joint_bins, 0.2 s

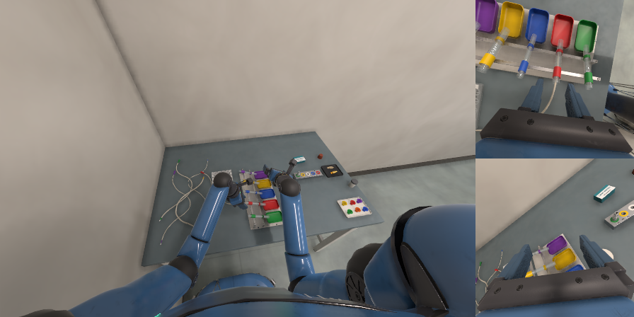R joints 8 -5 120 0 -61 -160, 568 -280 1001, 81 -11 -58, -32 -91 -28, 94. L joints -31 16 93 20 -97 125, 464 -101 916, 0 -40 -92, -100 0 0, 44. Torso joints 726. Base. Camera 108 -13 1650, 66 -11 -74, -16 -99 0

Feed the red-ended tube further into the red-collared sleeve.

127 128 128 127 128 128 255 144 122 127 154 136 108 120 128 128 128 128
